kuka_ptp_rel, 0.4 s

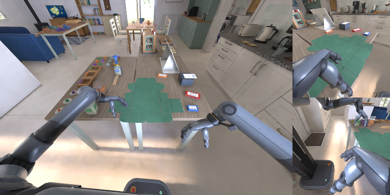R joints 1 67 -10 126 105 -86 -23, 337 -229 903, -53 4 -85, 29 95 -14, 92, tips 17 -7 123, 28 100 125, 6 101 125, -17 101 121. L joints 11 52 -13 113 80 -69 12, 511 202 907, -30 -41 -86, -88 47 8, 92, tips 17 7 124, 29 -101 125, 6 -101 124, -17 -101 121. Torso joints 664. Base. Head 4 45. Camera 131 5 1421, 70 5 -71, 7 -100 0

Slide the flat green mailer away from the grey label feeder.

R: PTP_REL {A1 -0.01, A2 -0.01, A3 0.01, A4 -0.05, A5 0.02, A6 -0.01, A7 -0.05}
R: GRIP(91.5)
L: PTP_REL {A1 -5.61, A2 -1.05, A3 6.05, A4 1.96, A5 -15.67, A6 20.02, A7 -10.45}
